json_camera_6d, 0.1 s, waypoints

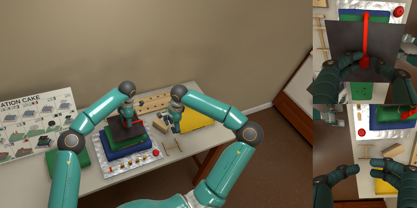R 67 108 1112, -10 64 76, -41 -72 56, 18, tips 0 -18 129, 12 17 131, -12 17 131. L -146 92 1136, -11 65 75, 40 72 -57, 13, tips 0 16 144, 12 -11 145, -12 -16 146. Base. Camera 1133, 11 -64 -76
{"right": {"position": [0.067, 0.108, 1.112], "rotation": [-0.908, 0.252, -0.333, -0.405, -0.725, 0.557], "gripper": 0.018, "thumb": [0.000, -0.018, 0.129], "index": [0.012, 0.017, 0.131], "middle": [-0.012, 0.017, 0.131]}, "left": {"position": [-0.146, 0.092, 1.136], "rotation": [0.908, -0.237, 0.344, 0.402, 0.720, -0.565], "gripper": 0.013, "thumb": [0.000, 0.016, 0.144], "index": [0.012, -0.011, 0.145], "middle": [-0.012, -0.016, 0.146]}, "base": [0.000, 0.000, 0.000]}

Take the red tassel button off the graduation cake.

{"right": {"position": [0.067, 0.108, 1.112], "rotation": [-0.904, 0.255, -0.342, -0.414, -0.721, 0.556], "gripper": 0.018, "thumb": [0.000, -0.018, 0.130], "index": [0.012, 0.017, 0.131], "middle": [-0.012, 0.017, 0.131]}, "left": {"position": [-0.147, 0.086, 1.129], "rotation": [0.908, -0.239, 0.343, 0.403, 0.721, -0.563], "gripper": 0.000, "thumb": [0.000, -0.014, 0.125], "index": [0.012, 0.007, 0.136], "middle": [-0.012, 0.010, 0.133]}, "base": [0.000, 0.000, 0.000]}
